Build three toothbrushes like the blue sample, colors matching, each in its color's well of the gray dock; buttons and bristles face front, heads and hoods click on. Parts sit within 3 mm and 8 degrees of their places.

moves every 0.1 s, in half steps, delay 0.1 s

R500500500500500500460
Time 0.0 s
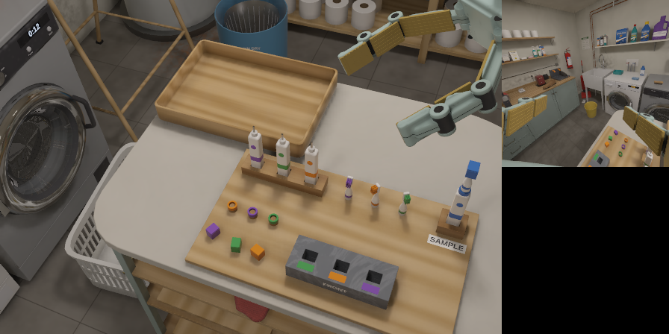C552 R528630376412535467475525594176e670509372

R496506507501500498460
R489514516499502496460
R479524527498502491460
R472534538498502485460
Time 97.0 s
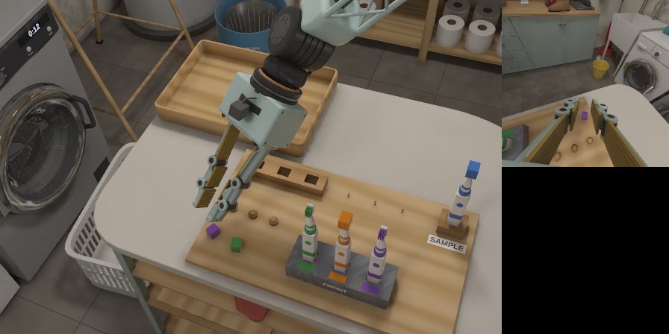C552 R465717396449574456435500576031e587571402

R498546501494490507500
R498534499
R501518498
hold
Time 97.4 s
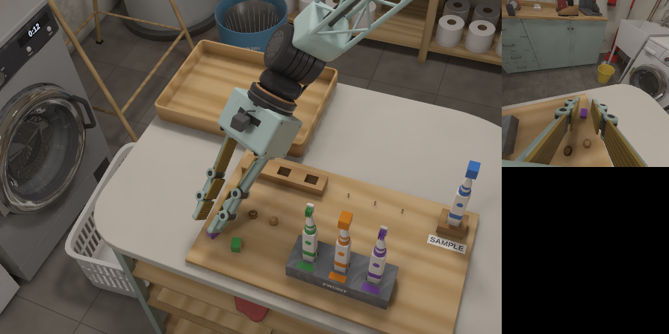C552 R464724396449571451431500572031e583578406

hold
R500500500500500500500
hold
R500508500
R500516500500502500500
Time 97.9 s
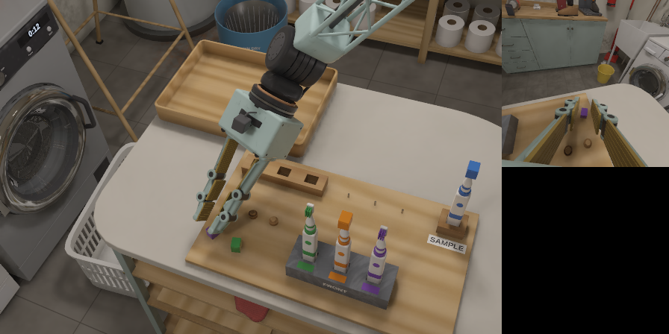C552 R465724396449571451431500573031e583579406

R498522499500504500500
R500522500
R500520500
R500516500
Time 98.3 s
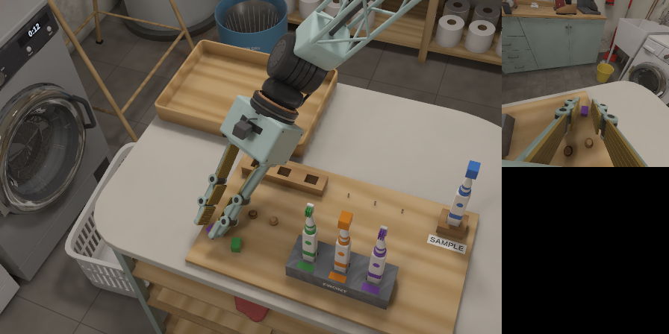C552 R465729396448571452432500574031e581581407

R500508500
hold
R500500500500500500478
hold
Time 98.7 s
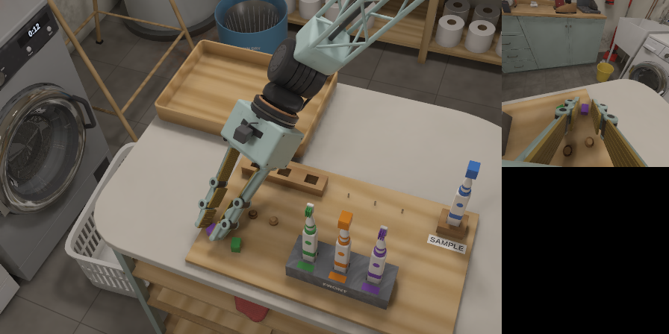C552 R464730396448571452432500574031e581582407

hold
hold
hold
hold
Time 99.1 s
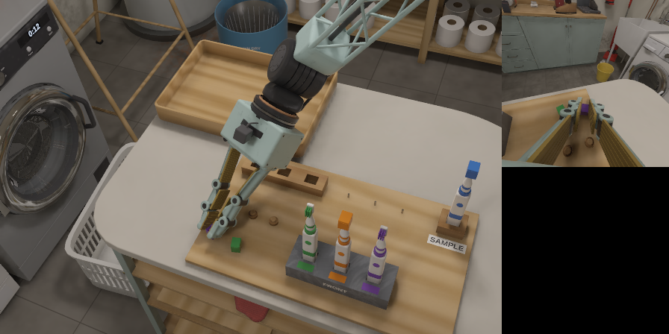C552 R464731396448571452432500574017e581582407

R500486500
R502468501
R504448499498496499500
R507434496497494497500
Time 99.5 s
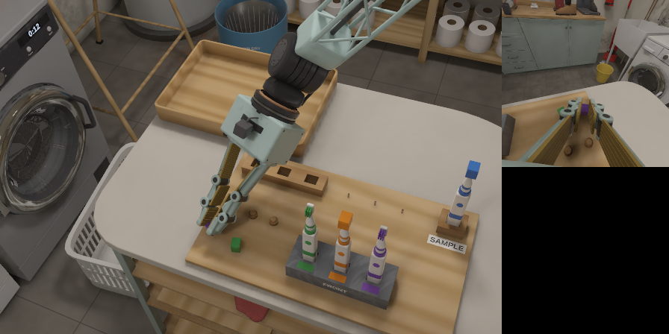C552 R465724396448571452432500573016e583578406

R517418493495492496500
R526408489495490496500
R538408486493488496500
R546414480492486493500
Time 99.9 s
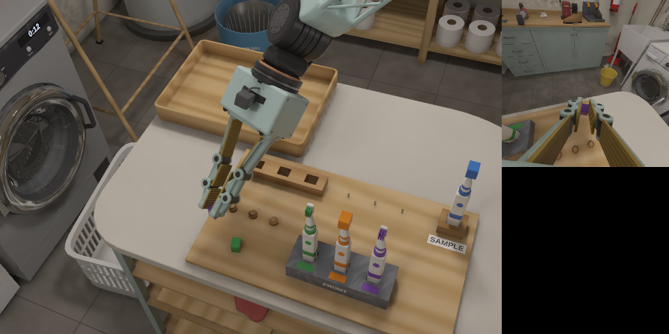C552 R470705394453570447428504569016e591567404

R555420477492486493500
R562426473491484495500
R569432471489484495500
R574440468488484492500
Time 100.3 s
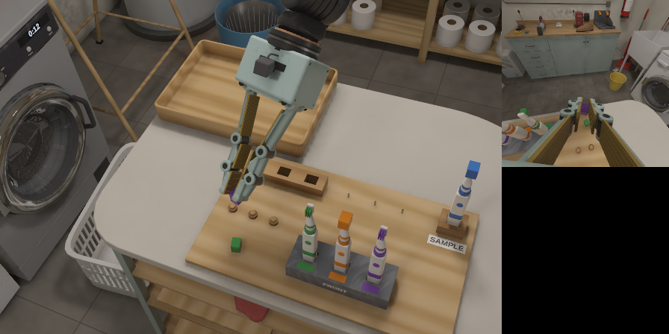C552 R484689388460569439422509562016e601555403

R579446465490482493500
R581450466490482493500
R584454464490482493500
R586458463490482491500
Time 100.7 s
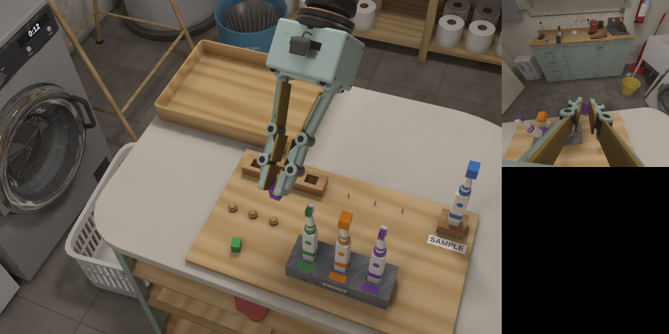C552 R502677381469566432417516553016e610546400

R587464461490484491500
R586468463490484493500
R589476462492484493500
R588484464492486493500
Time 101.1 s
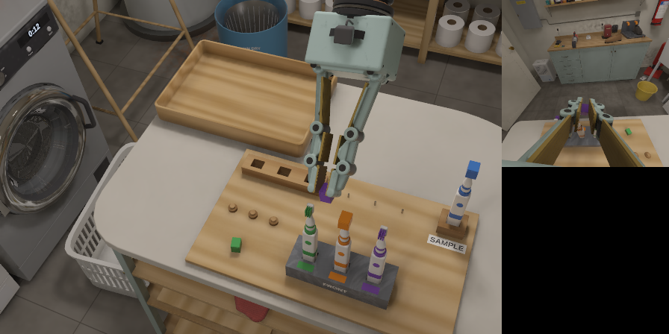C552 R521670373477563426413521545016e619538398

R577502467493488494500
R562520475495490494500
R539536480495492494500
R522542490497492497500
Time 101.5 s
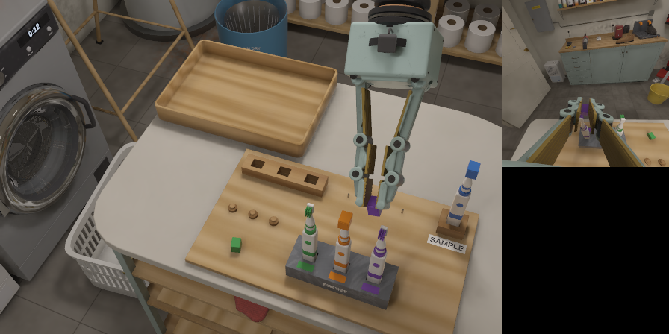C552 R534673367483561423411525539016e622536397

R509536497
R502524499
R500510500
hold
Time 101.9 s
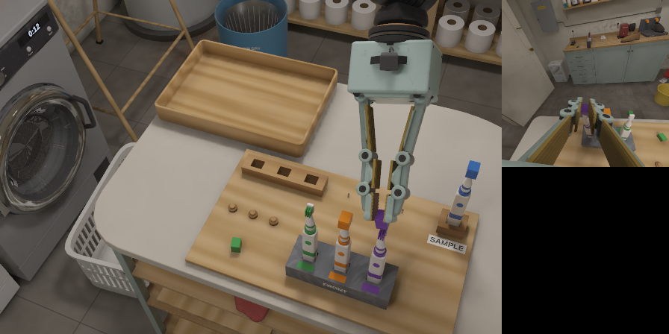C552 R535679367485560422411526537016e618539399

hold
R500502500
R500506500
R500510500
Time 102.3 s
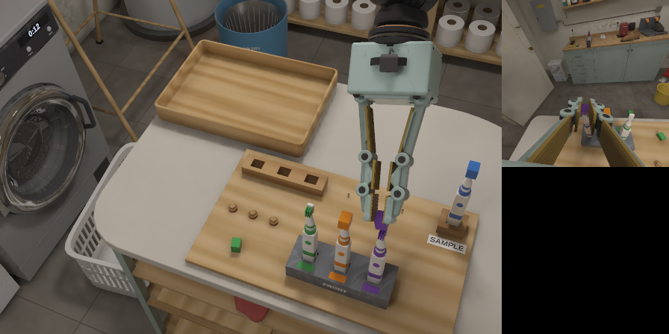C552 R535679367485561422411526537016e618539399

R503508497
R504504495
R504500493
R502502492502500501500
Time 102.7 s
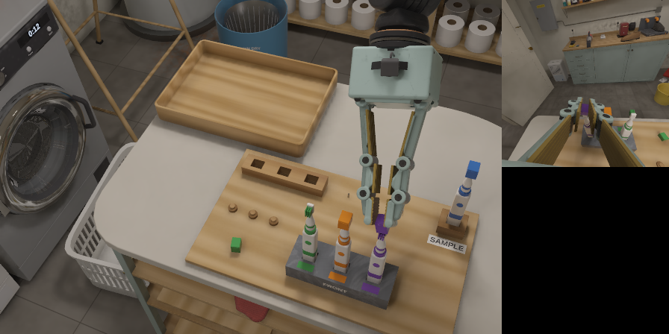C552 R536681366485561422411525537016e618539399

R504504495508500507500
R506504495514500515500
R507504496520500518500
R505504497520502516500
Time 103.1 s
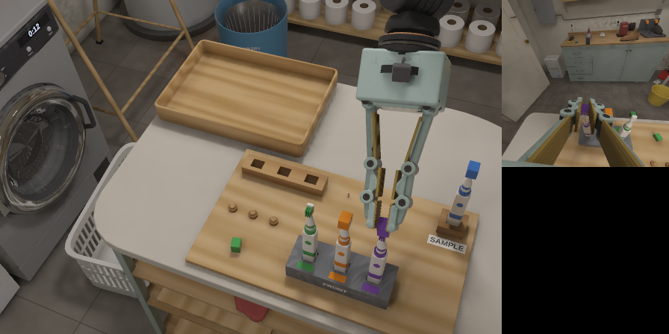C552 R537682364479565427409514539016e622535395

R502504499520500516500
R502504499517500513500
R502504499510500507500
hold
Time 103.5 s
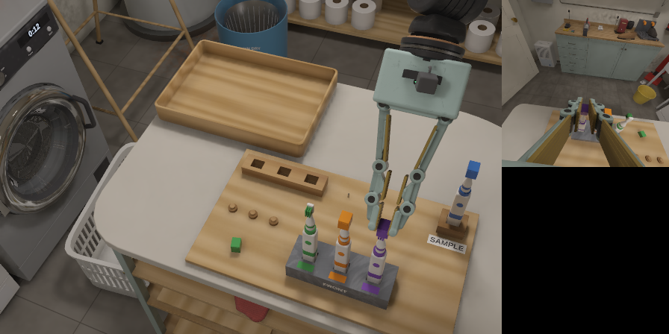C552 R538683364472571435408500540016e628530390

hold
hold
R500504500
R500510500
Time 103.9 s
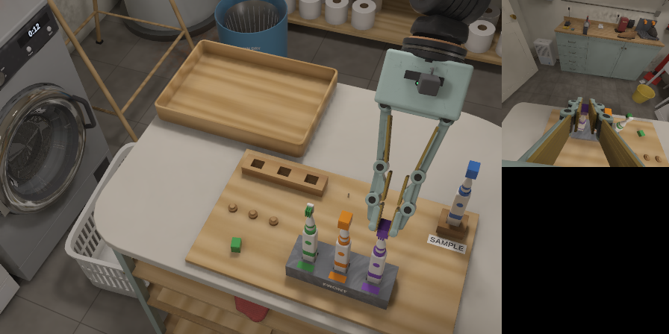C552 R538683364472571435408500540016e628530390

R500512500
R500512500
R500512500
R500512500
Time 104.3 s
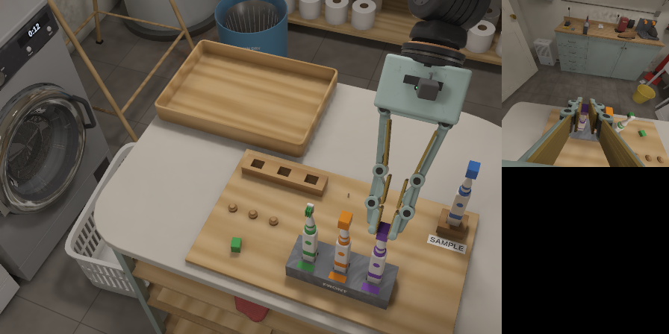C552 R538685364472570435408500540016e626531391

R500512500
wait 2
R501506498
R501500498
R501496498
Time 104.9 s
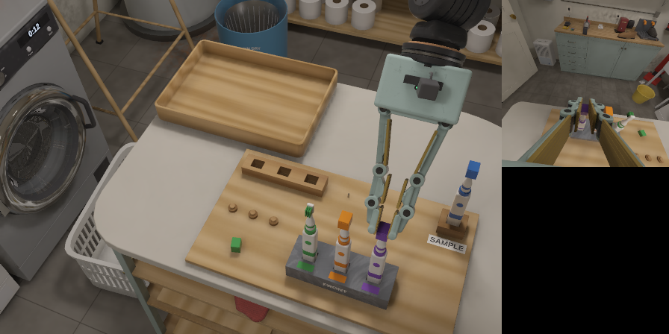C552 R538685364472570435408500540016e626531391

R500492500
R500492500
hold
hold
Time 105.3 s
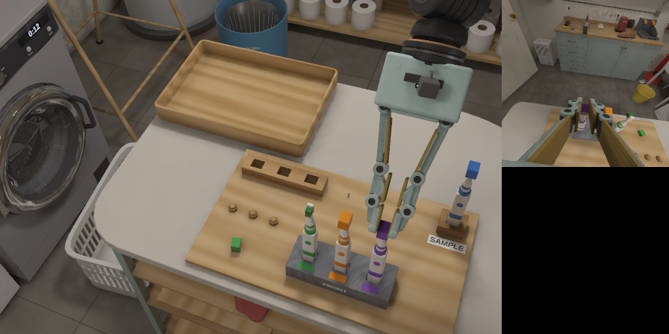C552 R538684364472571435408500540016e627530390

hold
R500504500
R500508500500500500513
R500508500
hold
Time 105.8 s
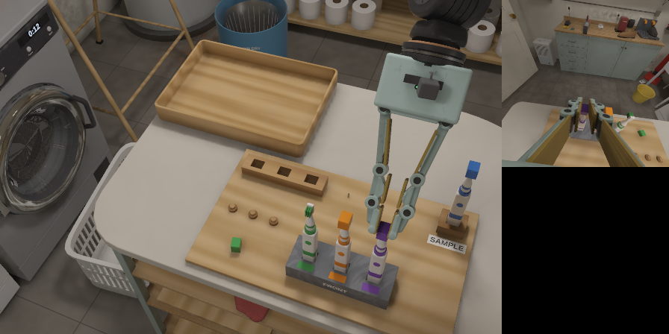C552 R538685364472571435408500540020e626531390

hold
hold
hold
R500486500
R498472501
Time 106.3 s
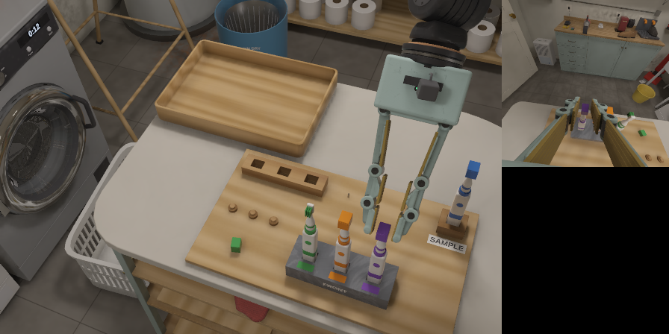C552 R538685364472571435408500540030e627530390

R488468505
R470472510
R446480519
R427486528
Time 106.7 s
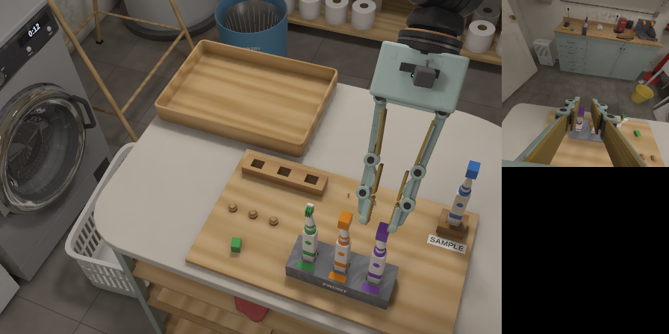C552 R533678366472571435408500540030e627530390

R412496534499498502500
R406500535
R404504536
R404508536499500502500
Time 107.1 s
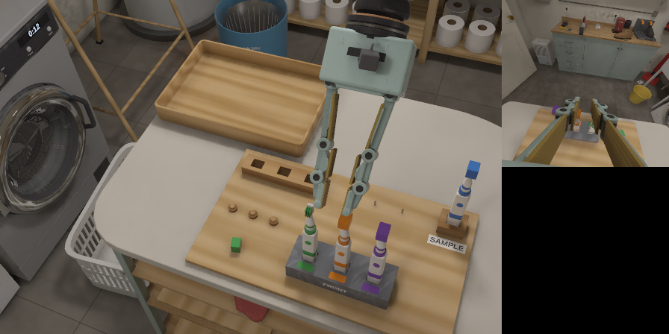C552 R514677373474572435407501538030e615540394

R406516536
R406526536499502504500
R412542534498502506500
R420558530498502506500
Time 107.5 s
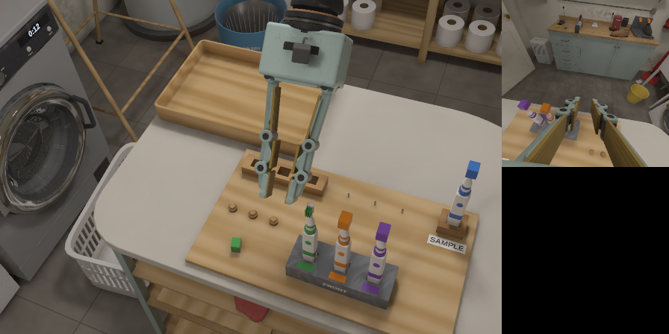C552 R494681381477572434407502535030e600554400

R432574526498502506500
R444584521
R457592517501502504500
R469596512
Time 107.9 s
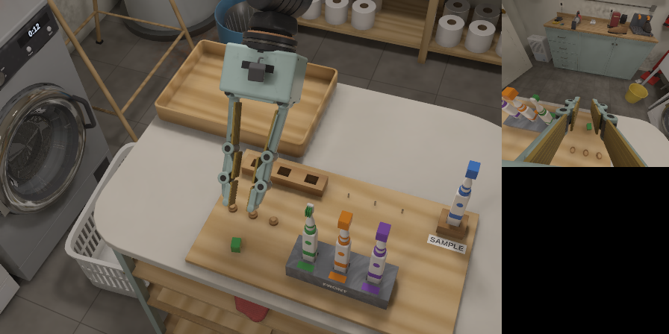C552 R480697386477571433406502534030e587572405

R481592507
R490584505
R494570505501502502500
R498556501
